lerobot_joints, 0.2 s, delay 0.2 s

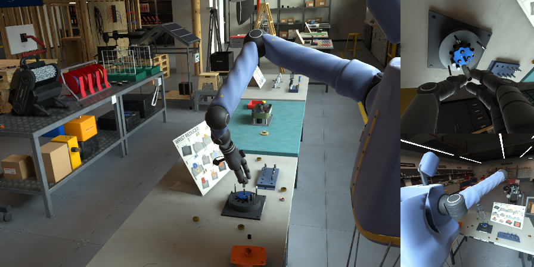R joints 110 27 -128 117 -84 17 -113, 581 -272 151, -27 -41 -87, 27 -90 34, 1, tips 0 -12 177, 15 14 179, -15 8 177. Torso joints 778. Base. Camera 282 1134 871, 31 -89 -33, -95 -31 -5
{"j1.pos": 110.2, "j2.pos": 27.4, "j3.pos": -128.3, "j4.pos": 116.8, "j5.pos": -83.8, "j6.pos": 16.6, "j7.pos": -112.9, "grip.pos": 0, "thumb_x.pos": 0.0, "thumb_y.pos": -12.3, "thumb_z.pos": 176.7, "index_x.pos": 15.2, "index_y.pos": 13.7, "index_z.pos": 178.8, "middle_x.pos": -15.2, "middle_y.pos": 8.1, "middle_z.pos": 177.2, "t1.pos": 777.9, "forward.pos": 0.0, "left.pos": 0.0, "turn_left.pos": 0.0}

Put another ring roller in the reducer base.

{"j1.pos": 108.7, "j2.pos": 20.8, "j3.pos": -133.2, "j4.pos": 114.9, "j5.pos": -79.4, "j6.pos": 15.4, "j7.pos": -116.6, "grip.pos": 0, "thumb_x.pos": 0.0, "thumb_y.pos": -8.0, "thumb_z.pos": 174.5, "index_x.pos": 15.2, "index_y.pos": 8.2, "index_z.pos": 176.9, "middle_x.pos": -15.2, "middle_y.pos": 8.4, "middle_z.pos": 177.9, "t1.pos": 778.6, "forward.pos": 0.0, "left.pos": -0.1, "turn_left.pos": -0.1}
